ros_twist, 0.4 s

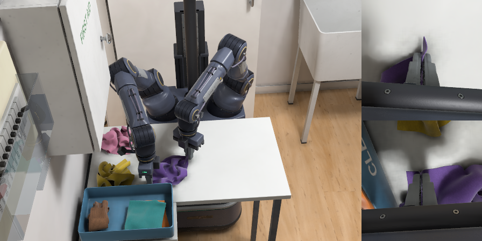R 592 -193 897, 0 0 -100, -99 11 0, 2. L 480 -42 900, 0 0 -100, 61 79 0, 4. Base. Camera 1709 -53 2169, -75 -1 -66, 3 100 -5

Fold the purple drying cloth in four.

right_twist: {linear: {x: -0.006, y: 0.016, z: 0.001}, angular: {x: 0.00, y: 0.00, z: 0.13}}
right_gripper: {position: 0.000}
left_twist: {linear: {x: -0.071, y: 0.040, z: 0.000}, angular: {x: 0.00, y: 0.00, z: 0.14}}
left_gripper: {position: 0.006}
cmd_vel: {linear: {x: 0.000, y: 0.000}, angular: {z: 0.000}}
